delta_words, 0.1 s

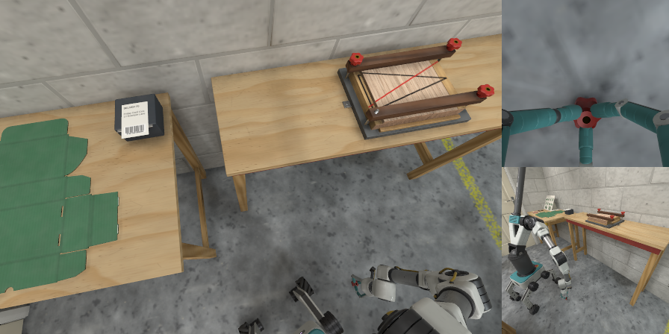R 569 1418 -138, 0 100 0, 70 0 -71, 13, tips 0 -11 198, 11 6 199, -13 8 199. Base. Head -34 69. Camera 1444, 0 93 36, 100 0 0

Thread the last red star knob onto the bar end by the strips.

R right 0 open 4t500491503i503502500m499500501 B500500500
